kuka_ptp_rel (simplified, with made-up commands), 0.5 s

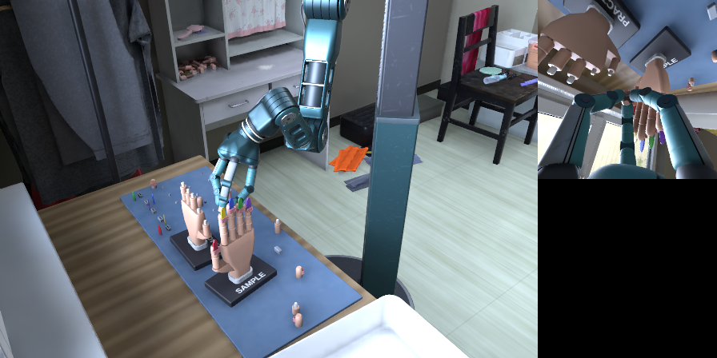R joints -80 19 118 -47 -107 -86, 251 440 181, 21 56 -80, -89 44 7, 10, tips 0 -13 151, 11 6 151, -12 7 152. Torso joints 683. Base. Camera -41 1267 783, 19 -82 -53, -98 -20 -4

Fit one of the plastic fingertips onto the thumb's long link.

PTP_REL {A1 5.97, A2 16.00, A3 -21.52, A4 3.05, A5 -3.21, A6 -27.85}
GRIP(8.7)
